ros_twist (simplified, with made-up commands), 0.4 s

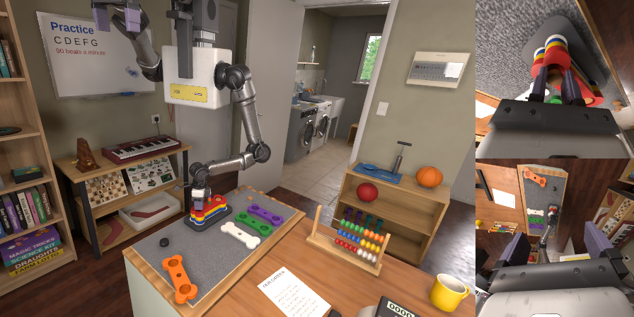R 569 100 818, 0 0 -100, 0 -100 0, 94. L 281 174 110, 0 0 -100, -94 -34 0, 27. Base. Camera 1116 670 763, -86 -33 -39, -38 92 6

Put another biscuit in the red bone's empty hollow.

right_twist: {linear: {x: 0.000, y: 0.000, z: 0.000}, angular: {x: 0.00, y: 0.00, z: 0.00}}
right_gripper: {position: 0.094}
left_twist: {linear: {x: 0.002, y: 0.000, z: -0.015}, angular: {x: 0.00, y: 0.00, z: 0.00}}
left_gripper: {position: 0.027}
cmd_vel: {linear: {x: 0.000, y: 0.000}, angular: {z: 0.000}}
